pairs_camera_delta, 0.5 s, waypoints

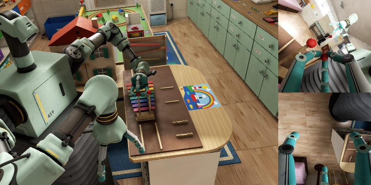R -74 187 713, 7 81 59, 35 -57 74, 142, tips 0 -82 147, 71 41 147, -71 41 147. L -5 2 1154, -8 58 -81, -10 -81 -57, 18, tips 0 16 147, 16 -9 146, -15 -8 147. Base. Camera 863, -7 -81 -59

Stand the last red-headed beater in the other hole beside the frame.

R: position x=+0 y=+0 z=+0 rotation rx=-0.1 ry=+0.0 rz=+0.0 | L: position x=+0 y=+1 z=+1 rotation rx=+0.1 ry=+0.0 rz=+0.0 grip=+16 thumb thumb_x=+0 thumb_y=+10 thumb_z=-1 index index_x=+6 index_y=-4 index_z=+0 middle middle_x=-7 middle_y=-5 middle_z=+0 | base forward=+0 left=+0 turn_left=+0.0
